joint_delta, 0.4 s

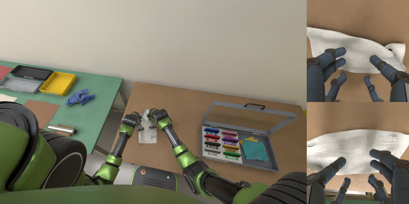R joints -37 7 81 2 -49 -162, 456 104 897, -13 19 -97, -92 -40 4, 45, tips 0 -32 146, 12 30 147, -12 31 147. L joints -5 -16 105 -10 -50 -144, 428 174 897, 5 -22 -97, 92 38 -4, 45, tips 0 32 146, 12 -30 147, -12 -31 147. Torso joints 793. Base. Camera 100 14 1784, 52 10 -85, 19 -98 0

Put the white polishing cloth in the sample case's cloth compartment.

R502504475503521496502t500499500i500501500m500499500 L495504478493517511502t500501500i500499500m500499500 B500500500
